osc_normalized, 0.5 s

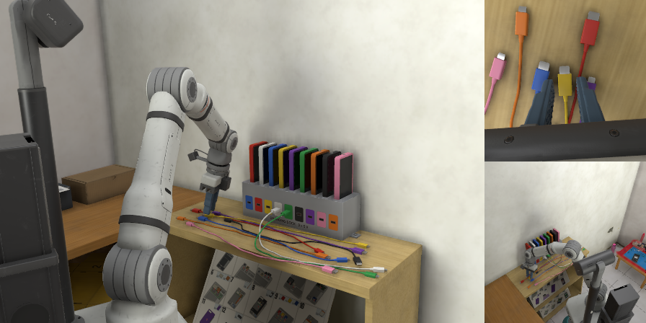R 409 426 29, -16 19 -97, 75 67 1, 25. Camera -184 -921 532, 45 86 -24, 88 -47 -4

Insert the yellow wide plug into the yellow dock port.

[-0.005, -0.014, -0.077, 0.000, 0.001, -0.069, 0.65]
